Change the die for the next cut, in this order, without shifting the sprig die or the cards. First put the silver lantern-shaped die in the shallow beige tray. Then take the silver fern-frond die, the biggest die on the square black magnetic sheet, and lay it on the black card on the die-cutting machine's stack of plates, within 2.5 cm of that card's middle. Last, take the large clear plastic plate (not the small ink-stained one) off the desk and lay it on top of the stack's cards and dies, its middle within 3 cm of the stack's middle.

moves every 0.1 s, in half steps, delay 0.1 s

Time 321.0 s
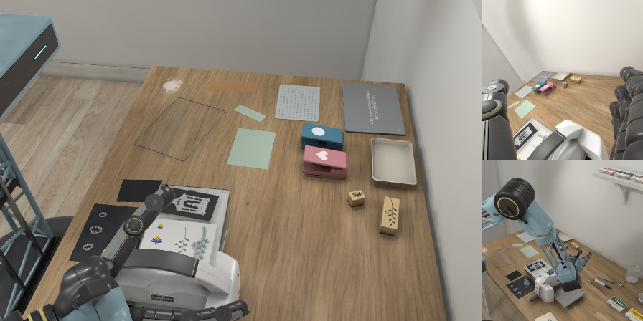C544 R483628337580508559551541425152t500408676i530590678m500590678r470590678e386521334

hold
R500496500
R500486500e500486500
R500472502e500472500
R500458502e500460500
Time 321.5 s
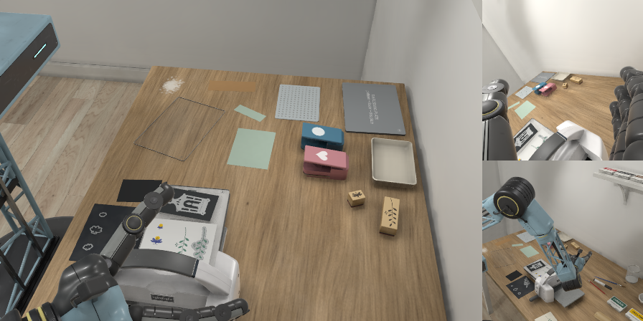C544 R483626337580508559551541425152t500408676i530590678m500590678r470590678e386520334

R500450500e499452504
R500448500e499452504
R500456500e500456502
R500460500e500460500
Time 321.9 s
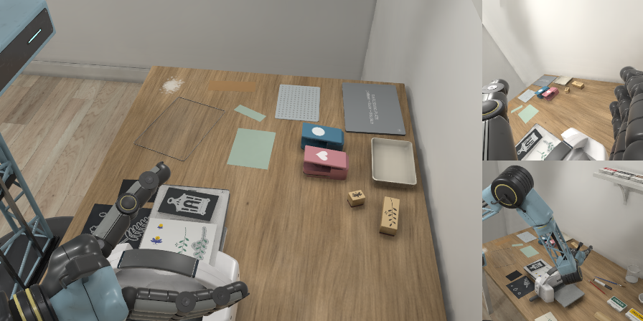C544 R483616338580508559551541425152t500408676i530590678m500590678r470590678e386511335

R500458500e500460500
R500456502e500458500
R500458502e500458498
R500458500e500458498
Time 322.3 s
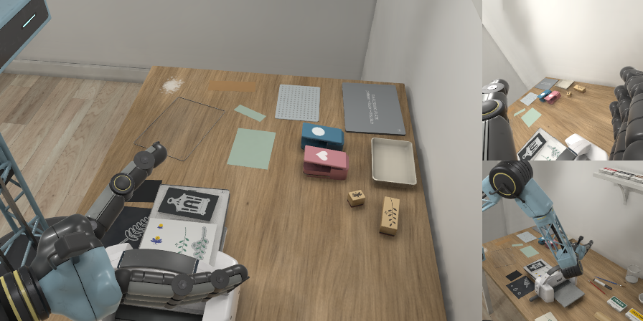C544 R483607338580508559551541425152t500408676i530590678m500590678r470590678e386502335

R500458500e500458500
R500458500e500460500
R500460500e500460500
R500462500e500462498
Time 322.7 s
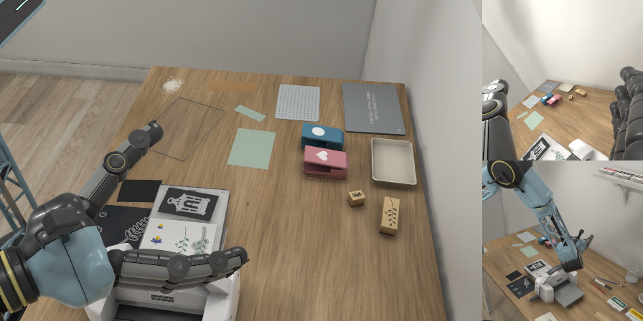C544 R483598337580508559551541425152t500408676i530590678m500590678r470590678e386493335

R500470500e503468494
R500484500e503480494
R500496500
hold
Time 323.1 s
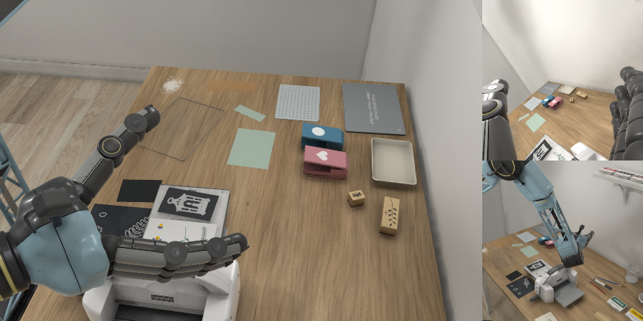C544 R483593337580508559551541425152t500408676i530590678m500590678r470590678e386486334

hold
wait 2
Ri500503499r500503499
Ri500513494r500513494
Ri500520490r500520490
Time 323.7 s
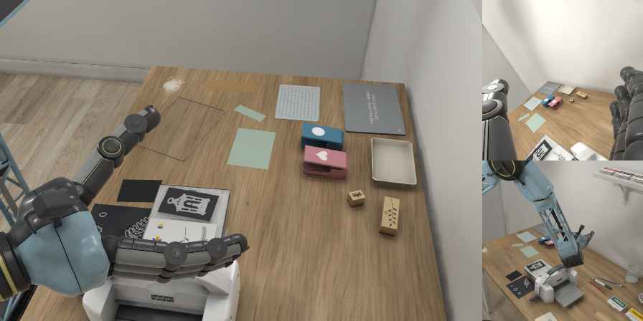C544 R483593337580508559551541425152t500408676i530591678m500590678r470591678e386487334

Ri500527483r500527483
Ri500521485r500521485
Ri500513490r500513490
Ri500507494r500507494
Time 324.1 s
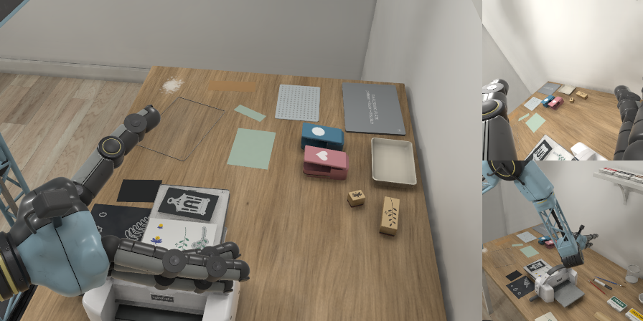C544 R483593337580508559551541425152t500407676i530618663m500590678r470618663e386487334

hold
hold
R501504508498498502500t500502501m500498501
R501514522493494503500t500506502i500497503m500491503r500497503
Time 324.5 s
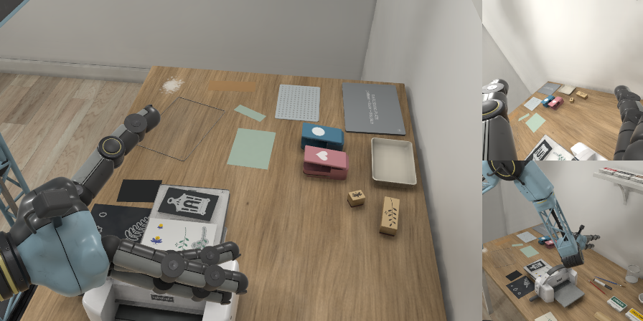C544 R483593337580508559551541425152t500407676i530625657m500590678r470625657e386487334

R502530543489488507500t500503500i500500501m500497500r500500501
R503546561484482510500t500504499m500498499
R503558575478478513500i500501499m500500498r500501499
R503562581476476515500t500503499m500498499
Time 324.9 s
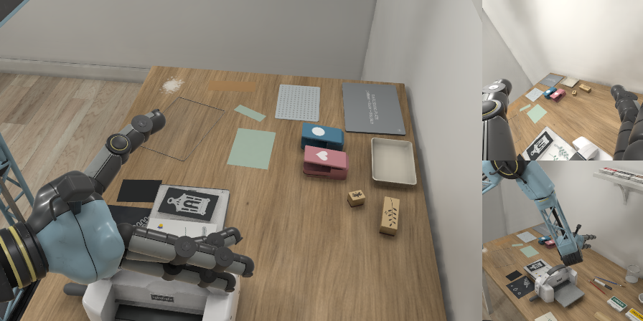C544 R483599345575515564555538426150t500412677i530624658m500585679r470624658e391486335

R497560580474474512500t500506499m500494499
R491558578474472512500t500508500m500496500
R488556573474472510500t500510500m500494500
R488554571475470509500t500509500m500495500
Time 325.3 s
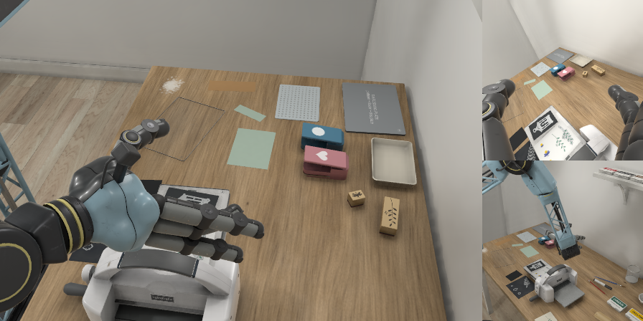C544 R482613362561533572566530431138t500419676i530623658m500580678r470623658e401485340

R484552566475470509500t500507500m500492500
R483550562473470508500t500506500m500491500
R482548558473470506500t500506500m500490500
R480548558475470505500t500506500m500489500
